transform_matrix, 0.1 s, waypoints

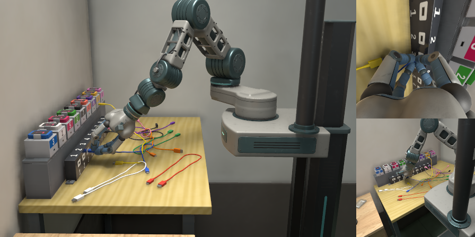R 588 111 54, 70 1 -71, 52 -69 50, 5, tips 0 -14 156, 10 0 156, 0 10 155, -14 0 157. Base. Camera 267 1257 479, 4 -96 -27, -100 -5 0
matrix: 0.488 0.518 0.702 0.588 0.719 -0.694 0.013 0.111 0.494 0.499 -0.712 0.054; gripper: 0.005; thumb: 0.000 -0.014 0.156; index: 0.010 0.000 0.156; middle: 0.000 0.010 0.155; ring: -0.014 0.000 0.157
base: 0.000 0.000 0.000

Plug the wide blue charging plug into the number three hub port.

matrix: 0.495 0.507 0.705 0.598 0.712 -0.702 0.005 0.111 0.497 0.500 -0.709 0.054; gripper: 0.000; thumb: 0.000 -0.007 0.153; index: -0.001 0.000 0.150; middle: 0.000 0.001 0.150; ring: -0.001 0.000 0.150
base: 0.000 0.000 -0.001
